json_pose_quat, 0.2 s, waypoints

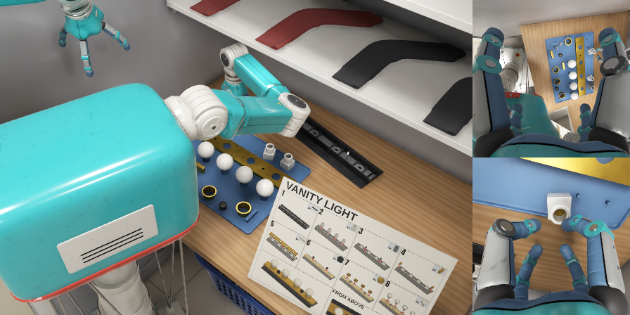R 341 -560 76, -1 -1 -100, 97 -24 -1, 37, tips 0 -25 123, 26 0 123, 0 25 123, -26 0 123. L 272 -140 510, 32 -19 -93, 78 -50 37, 126, tips 0 73 123, 73 0 123, 0 -73 123, -73 0 123. Base. Camera -698 70 1157, 58 -36 -73, -51 -86 2
{"right": {"position": [0.341, -0.560, 0.076], "rotation": [0.001, 0.787, 0.617, -0.007], "gripper": 0.037, "thumb": [0.000, -0.025, 0.123], "index": [0.026, 0.000, 0.123], "middle": [0.000, 0.025, 0.123], "ring": [-0.026, 0.000, 0.123]}, "left": {"position": [0.272, -0.140, 0.510], "rotation": [0.162, 0.861, 0.472, 0.098], "gripper": 0.126, "thumb": [0.000, 0.073, 0.123], "index": [0.073, 0.000, 0.123], "middle": [0.000, -0.073, 0.123], "ring": [-0.073, 0.000, 0.123]}, "base": [0.000, 0.000, 0.000]}

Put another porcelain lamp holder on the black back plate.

{"right": {"position": [0.347, -0.547, 0.075], "rotation": [-0.003, 0.782, 0.624, -0.007], "thumb": [0.000, -0.026, 0.123]}, "left": {"rotation": [0.161, 0.861, 0.472, 0.097]}}
